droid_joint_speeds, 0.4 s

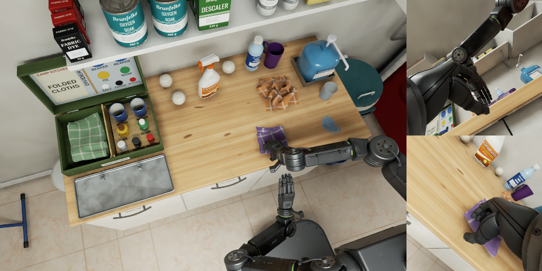R joints 84 -5 -96 76 50 -76 83, 533 149 927, -3 0 -100, 99 10 -3, 37, tips 12 15 104, 17 64 105, 3 65 105, -11 65 102, -23 66 92. L joints 23 50 -87 115 -102 -81 123, 407 123 926, 97 -24 -10, -10 2 -99, 70, tips 13 2 104, 18 -80 106, 4 -80 105, -11 -81 102, -23 -80 90. Torso joints 721. Base. Camera 270 540 2077, 35 -12 -93, -30 -95 1

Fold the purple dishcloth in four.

[0.03, -0.06, 0.08, -0.32, 0.08, 0.06, -0.22, 0.34, 0.000, -0.006, 0.000, 0.000, 0.006, 0.000, 0.000, 0.006, 0.000, 0.000, 0.006, 0.000, 0.000, 0.009, 0.000, 0.00, 0.00, 0.00, 0.00, 0.00, 0.00, 0.00, 0.13, 0.000, 0.000, 0.000, 0.000, 0.000, 0.000, 0.000, 0.000, 0.000, 0.000, 0.000, 0.000, 0.000, 0.000, 0.000, 0.000, 0.000, 0.000, 0.000]
